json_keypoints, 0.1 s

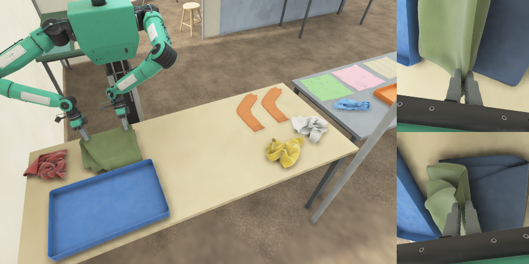R 436 -266 908, 38 12 -92, -93 6 -37, 8. L 434 -51 907, 43 0 -90, -90 0 -43, 7. Base. Camera 1511 7 1870, -66 23 -72, 36 93 -2
{"right": {"points": [390.4, -281.2, 1018.3, 448.8, -267.2, 913.5, 422.6, -265.5, 902.9]}, "left": {"points": [383.0, -50.8, 1015.7, 422.2, -50.8, 901.5, 446.6, -50.9, 913.0]}, "base": [0.0, 0.0, 0.000]}

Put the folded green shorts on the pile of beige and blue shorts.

{"right": {"points": [370.0, -284.2, 1003.0, 432.6, -268.5, 901.1, 410.9, -266.7, 890.9]}, "left": {"points": [362.0, -51.5, 1000.1, 409.1, -51.4, 889.0, 431.9, -51.5, 901.7]}}
